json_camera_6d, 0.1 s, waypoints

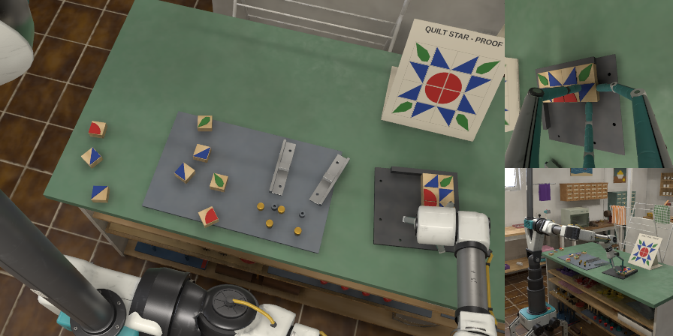R 457 145 1354, 30 10 95, -65 75 13, 36, tips 0 -24 199, 21 12 199, -21 12 199. Base. Camera 1333, 0 -41 -91
{"arm": {"position": [0.457, 0.145, 1.354], "rotation": [0.703, 0.650, -0.288, -0.645, 0.754, 0.126], "gripper": 0.036, "thumb": [0.000, -0.024, 0.199], "index": [0.021, 0.012, 0.199], "middle": [-0.021, 0.012, 0.199]}, "base": [0.000, 0.000, 0.000]}

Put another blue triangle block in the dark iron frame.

{"arm": {"position": [0.460, 0.141, 1.356], "rotation": [0.709, 0.643, -0.291, -0.639, 0.760, 0.122], "gripper": 0.040, "thumb": [0.000, -0.026, 0.200], "index": [0.023, 0.013, 0.200], "middle": [-0.022, 0.012, 0.199]}, "base": [0.000, 0.000, 0.000]}
